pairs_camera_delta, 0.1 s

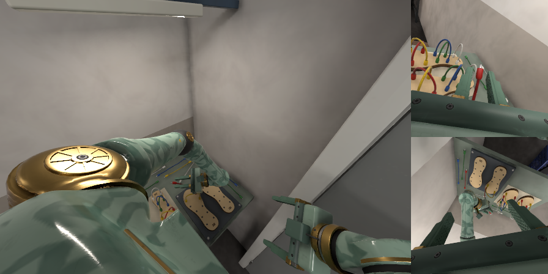R 182 222 364, -31 23 92, -37 86 -34, 100. L -138 224 672, -98 15 11, -6 -83 56, 26. Base. Head 46 39. Camera 773, 0 -78 -63

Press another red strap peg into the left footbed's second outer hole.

R: position x=+0 y=+0 z=+0 | L: position x=-3 y=+1 z=+1 rotation rx=+0.0 ry=+0.1 rz=+0.0
